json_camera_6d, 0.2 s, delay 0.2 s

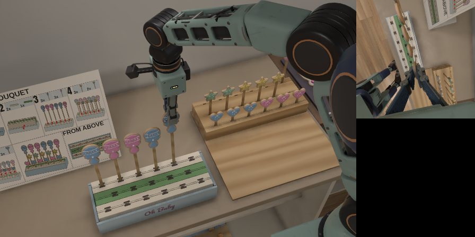R -19 -7 1055, 4 65 76, -32 -72 62, 8. Base. Camera 1095, -3 -65 -76
{"arm": {"position": [-0.019, -0.007, 1.055], "rotation": [-0.946, 0.269, -0.181, -0.322, -0.715, 0.620], "gripper": 0.008}, "base": [0.000, 0.000, 0.000]}

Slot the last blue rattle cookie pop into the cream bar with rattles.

{"arm": {"position": [-0.019, -0.005, 1.059], "rotation": [-0.946, 0.268, -0.181, -0.322, -0.715, 0.620], "gripper": 0.007}, "base": [0.000, 0.000, 0.000]}
